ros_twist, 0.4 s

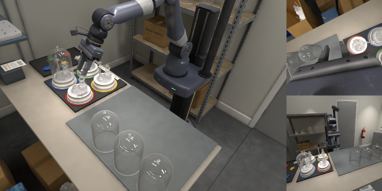R 677 -78 276, 50 -8 -87, -13 -99 1, 36. Base. Camera 1031 569 763, -58 -49 -65, -69 72 8

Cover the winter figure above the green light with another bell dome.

twist: {linear: {x: 0.042, y: 0.260, z: -0.034}, angular: {x: 0.01, y: -0.01, z: 0.39}}
gripper: {position: 0.036}
cmd_vel: {linear: {x: 0.000, y: 0.000}, angular: {z: 0.000}}
